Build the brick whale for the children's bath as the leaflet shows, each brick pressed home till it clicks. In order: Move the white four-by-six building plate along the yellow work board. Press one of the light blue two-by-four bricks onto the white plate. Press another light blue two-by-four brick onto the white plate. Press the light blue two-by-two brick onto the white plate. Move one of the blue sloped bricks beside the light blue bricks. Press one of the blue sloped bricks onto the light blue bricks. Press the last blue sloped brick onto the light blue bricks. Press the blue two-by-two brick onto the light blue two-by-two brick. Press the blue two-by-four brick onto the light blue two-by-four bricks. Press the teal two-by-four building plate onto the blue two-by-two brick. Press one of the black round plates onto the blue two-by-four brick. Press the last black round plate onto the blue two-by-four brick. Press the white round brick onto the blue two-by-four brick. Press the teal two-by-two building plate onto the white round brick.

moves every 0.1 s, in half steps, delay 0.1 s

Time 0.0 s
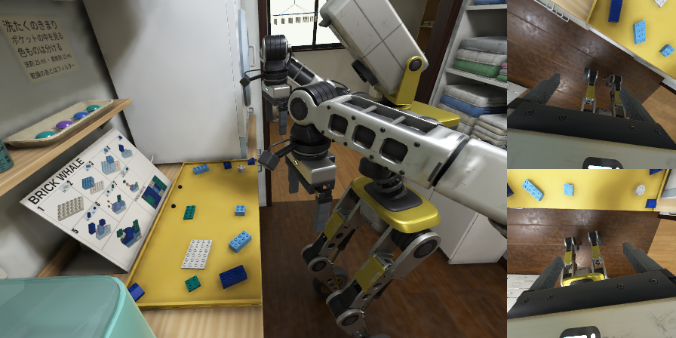C532 R513573424500600500474500597110e517531495 L522585343500600500474500597110e570543290

hold
B500500497
B500500490
B500500480
B500500469
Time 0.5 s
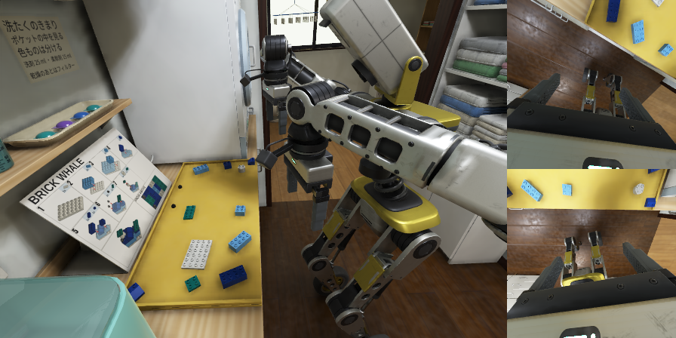C532 R513573426500600500476500597110e518531496 L520585345500600500476500597110e568543291

L499500501 B500500459
R500500503 B500500451
B500500443
B500500436
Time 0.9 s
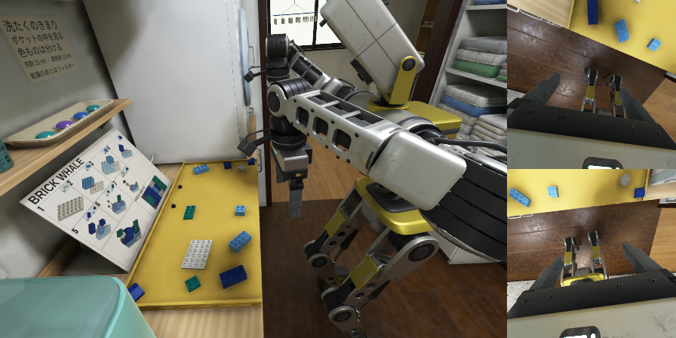C532 R516573437500600500489500599110e528532505 L512585355500600500489500599110e554543295

B500500430
L500500503 B500500425
B500500422
B500500420
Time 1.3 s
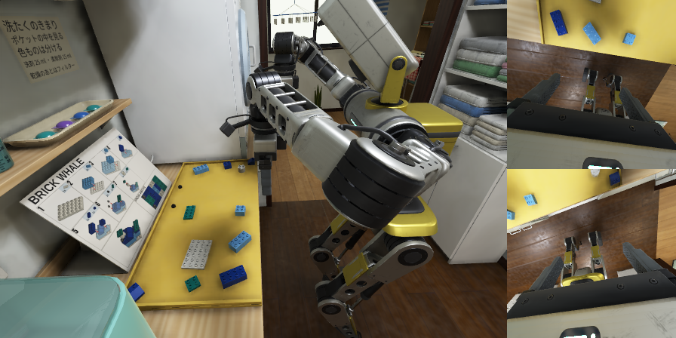C532 R522573452500600500507500600110e549532517 L504585372500600500507500600110e531543306

B500500419
B500500420
B500500422
B500500426
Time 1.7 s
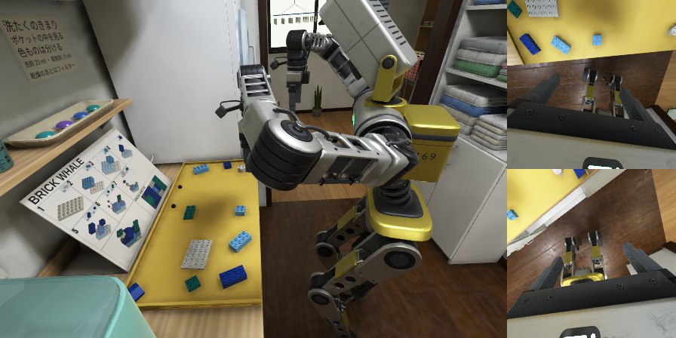C532 R536573470500600500534500594110e576532526 L497585399500600500534500594110e508543325

B500500430
B500500436
B500500443
L499500499 B500500451
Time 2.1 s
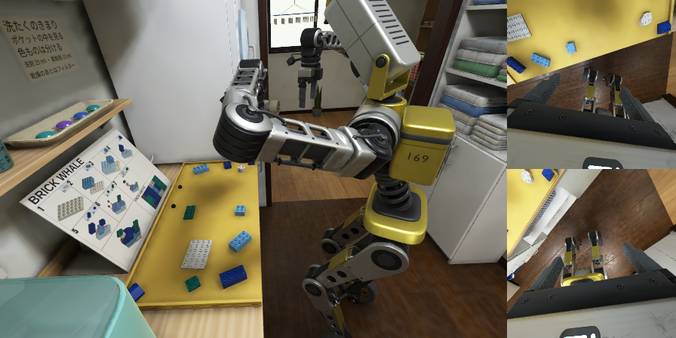C532 R550573481500600500552500585110e601532527 L497585419500600500552500585110e492543346

B500500459
B500500469
R499500499 L500500497 B500500479
B500500490
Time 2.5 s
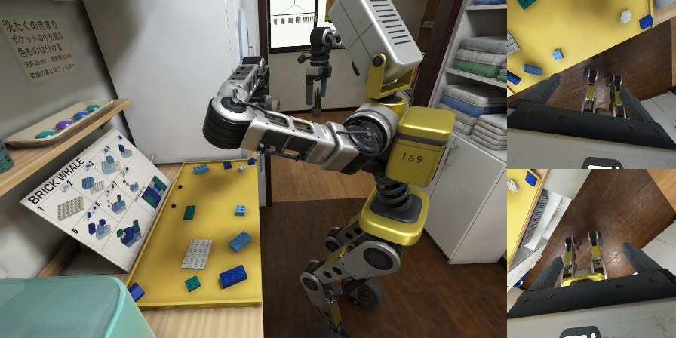C532 R558573486500600500562500579110e616532526 L498585431500600500562500579110e485543360

B505500495
B518500493
B533500487
B542499484
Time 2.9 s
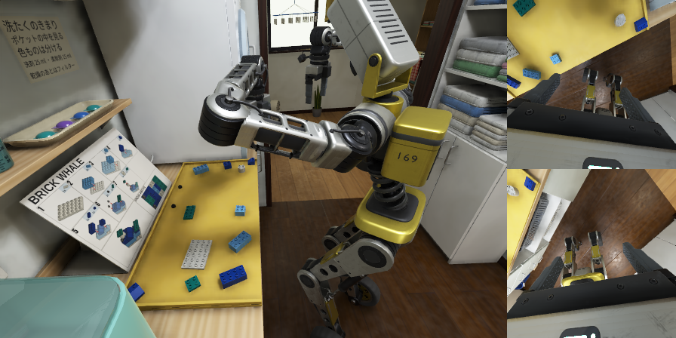C532 R557573489500600500564500577110e617532527 L496585435500600501564500577110e482543364

B540499485
B528500489
hold
hold
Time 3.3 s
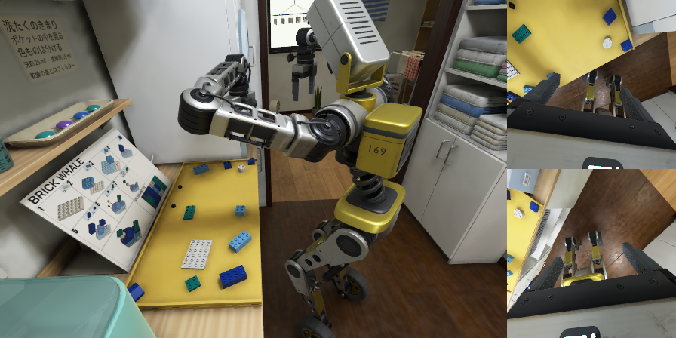C532 R548574502500600500567500575110e610532536 L484586450500600500567500575110e467543380

hold
R500500500
hold
hold
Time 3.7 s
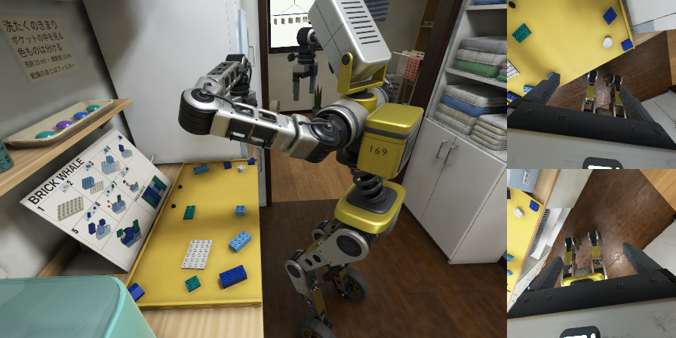C532 R548573500500600500567500575110e610532536 L485585449500600500567500575110e468543380

hold
hold
L494510486500490500495
L487520465500476500484
L475538434500452500500
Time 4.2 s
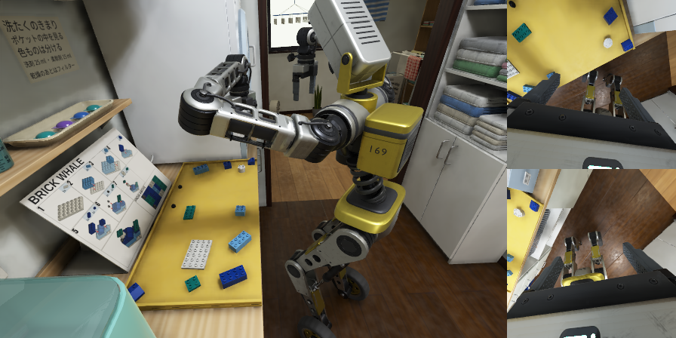C532 R548573501500600500567500575110e610532536 L485586448500600500564500576105e467543378

L465554407500432500488
L460564395500424500500
L462564393500424500495
L460562395500424500500
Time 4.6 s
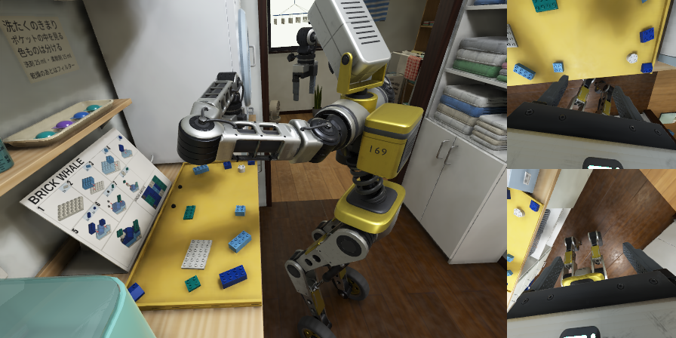C532 R548573500500600500567500575110e610532536 L478597430500600501525500597082e470554359

L460562395499424499500
L460564395499424499500
L460564395499424501500
L460562395499424501500e582556432
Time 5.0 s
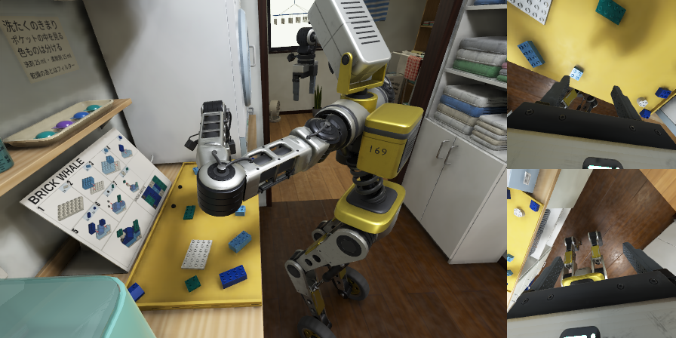C532 R548573500500600500567500575110e610532536 L469611407501600501468500595077e483568337

L459562393499424501500e580550446
L459558393500424500500e576544459
L459550393499424499500
L459528396499424501500
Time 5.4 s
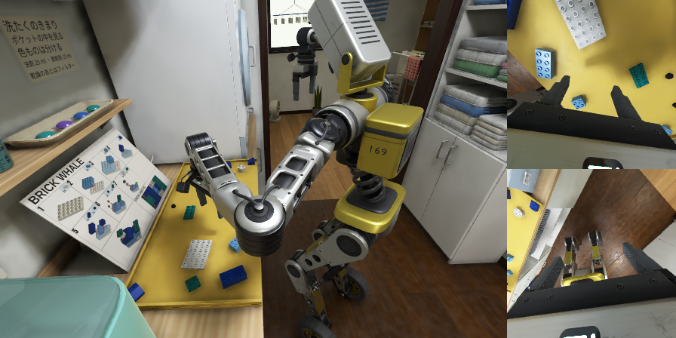C532 R548573500500600500567500575110e610531536 L460624384500600501422500562077e500579325

L460508400499426501500
L470500424499444501500e524514493
L482500452500466500500
L490504479500484500500
